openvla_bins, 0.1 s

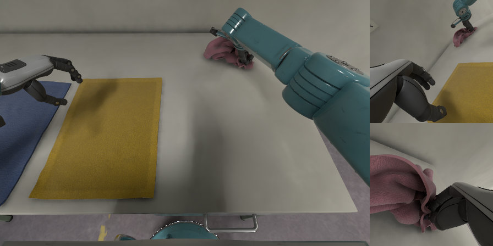R 228 -239 672, 7 49 87, 76 -59 26, 0, tips 14 55 118, 22 47 122, 4 53 123. L -289 -83 428, 14 25 96, -40 90 -17, 50, tips 15 -15 124, 21 -79 125, 4 -80 126. Base. Head 0 57. Camera 1252, 0 -54 -84

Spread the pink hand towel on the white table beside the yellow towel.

128 127 126 129 127 126 0 128 128 128 128 128 128 128 128 128 128 128 128 128 128 128 133 128 128 128 128 128 128 128 128 128 128 128 128 128 128
